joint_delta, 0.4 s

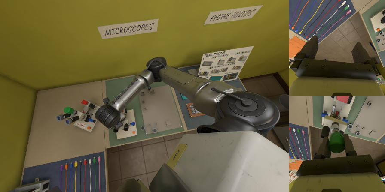R joints 58 20 -84 118 60 -101 106, 361 -14 1056, 3 -3 -100, -21 -98 2, 37. L joints 62 85 -74 136 80 -83 51, 326 375 1143, 0 0 -100, 0 -100 0, 94. Torso joints 522. Base. Head -50 69. Camera 196 -43 1645, 23 -28 -93, -77 -64 0

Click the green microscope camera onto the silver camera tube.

R491494490479483516490463 L500500500500501500500500 B500500500 E500500
